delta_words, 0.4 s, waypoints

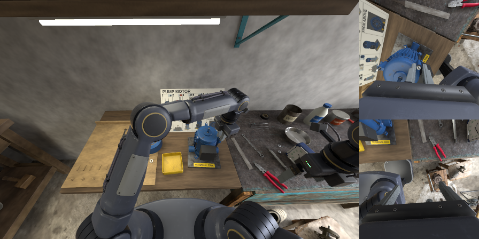R 372 404 133, 0 100 0, 100 0 3, 104. L 200 501 359, 0 100 0, 34 0 -94, 16. Base. Camera 1576, 0 73 69, 100 0 0

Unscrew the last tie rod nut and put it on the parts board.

R right 0 L right 0 cw 51 B500500500
